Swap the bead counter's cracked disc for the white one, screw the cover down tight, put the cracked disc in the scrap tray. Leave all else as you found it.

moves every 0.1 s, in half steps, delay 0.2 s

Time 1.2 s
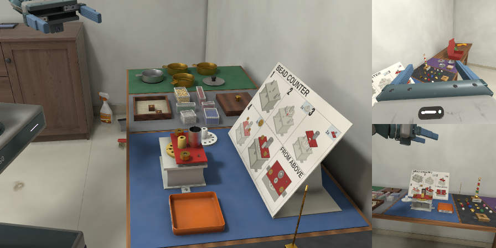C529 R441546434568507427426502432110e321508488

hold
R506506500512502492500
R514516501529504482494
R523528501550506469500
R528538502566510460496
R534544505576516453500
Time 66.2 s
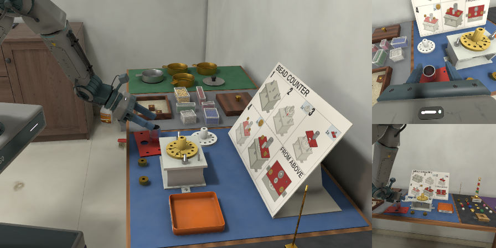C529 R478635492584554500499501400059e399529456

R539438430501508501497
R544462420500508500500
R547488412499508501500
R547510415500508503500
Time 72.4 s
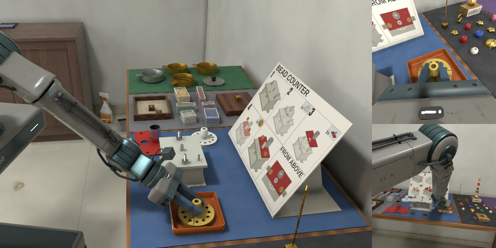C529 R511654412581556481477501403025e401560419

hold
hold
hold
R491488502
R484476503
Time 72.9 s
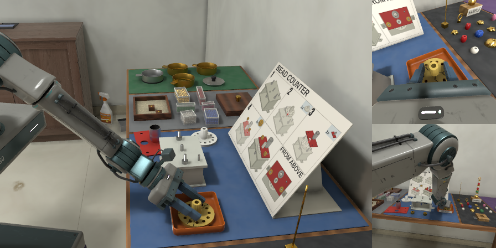C529 R511655412581556481477501403048e401560419

R476456506
R470444508
R475422511501496501500
R488410519500492503500
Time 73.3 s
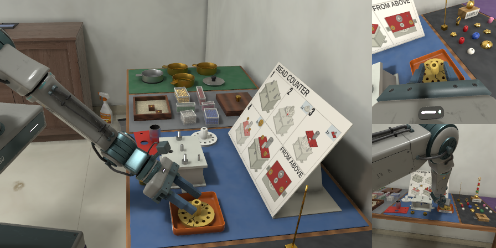C529 R506645414581556481477501403048e396552420

R501412543500490503500
R508430571500488503500
R511456595501488501500
R510480607500488500500
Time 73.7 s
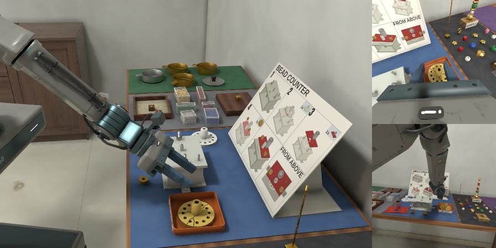C529 R506629424581557487484500401048e391539428

R511494611500490500500
R511498611500490500500e525484555
R511500611500490500500
R508500611500490500500
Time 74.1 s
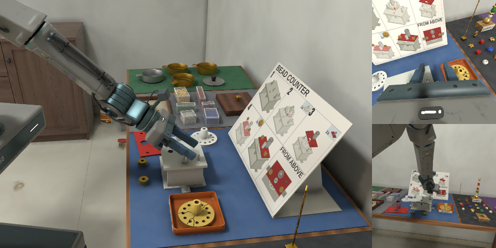C529 R508628446582557494492501400048e395535438

R510500610500490500500
R510500610500490500500
R511500611500490500500
R508500611500490500500
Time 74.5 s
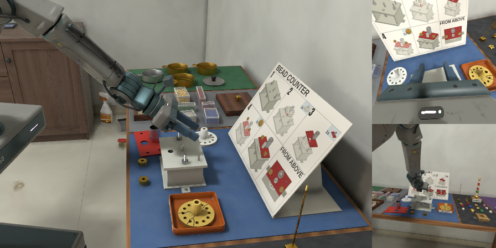C529 R510628466582557498498500400048e400534448

R508500611500490500500
R510504610500490500500
R510522607501490499500e533518548
R508542595501488499500
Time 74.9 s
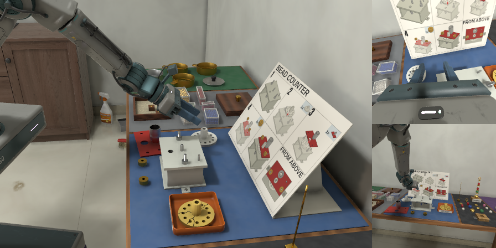C529 R512628488582557504505500400048e405534459

R506562570500488497500
R505572544500490497500
R502564523
R501544510500496500500
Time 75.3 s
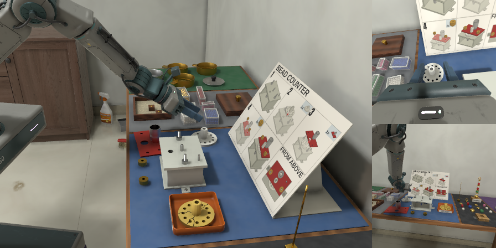C529 R514639503582556510512500401048e414543463

R499520501500496500500
hold
hold
hold
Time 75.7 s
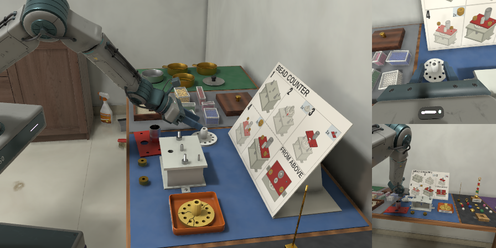C529 R514645505582556512515500401048e417548461

R506508500
R513516502
R521530505
R527536506
R525538504
